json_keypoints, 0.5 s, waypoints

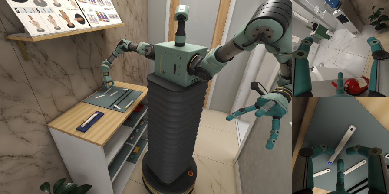R 212 -712 31, 0 0 -100, -53 85 0, 31, tips 0 -24 133, 20 12 133, -20 12 133. L 250 522 392, 90 -12 -41, -26 -92 -30, 142, tips 0 82 147, 71 -41 147, -71 -41 147. Base. Camera 761 601 732, -53 -68 -51, -78 63 -1
{"right": {"points": [212.6, -711.9, 151.2, 225.9, -733.7, 31.2, 198.6, -690.7, 31.2], "thumb": [0.0, -23.6, 133.0], "index": [20.4, 11.8, 132.6], "middle": [-20.0, 11.8, 132.5]}, "left": {"points": [141.6, 537.0, 441.9, 228.6, 447.7, 368.2, 271.3, 596.4, 416.7], "thumb": [0.0, 82.0, 146.6], "index": [71.1, -41.0, 146.5], "middle": [-71.1, -41.0, 146.5]}, "base": [0.0, 0.0, 0.000]}

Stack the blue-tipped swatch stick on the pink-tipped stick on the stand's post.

{"right": {"points": [214.5, -709.0, 127.0, 227.6, -730.8, 7.0, 200.3, -687.9, 7.0], "thumb": [0.0, -23.3, 133.0], "index": [20.8, 11.9, 132.9], "middle": [-20.1, 11.8, 132.5]}, "left": {"points": [141.2, 537.2, 441.9, 228.2, 447.8, 368.4, 270.9, 596.6, 416.6]}, "base": [0.2, 0.1, 0.000]}
